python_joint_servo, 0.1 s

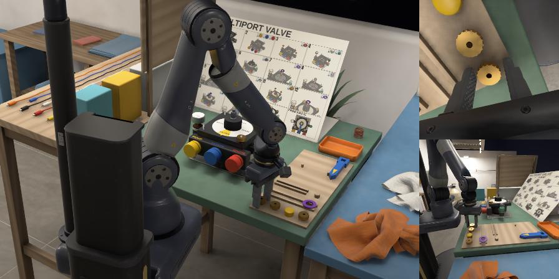R joints 52 25 117 0 38 62, 248 -243 22, 0 0 -100, -91 41 0, 38. Torso joints 479. Base. Camera -966 -470 870, 84 27 -48, 32 -95 4
arm.servo_j([0.912, 0.429, 2.046, -0.001, 0.670, 1.080])
arm.gripper.move(0.038)
torso.move(0.479)
base.move(0.000, 0.000, 0.000)

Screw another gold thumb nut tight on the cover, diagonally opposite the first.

arm.servo_j([0.912, 0.431, 2.045, -0.001, 0.670, 1.080])
arm.gripper.move(0.031)
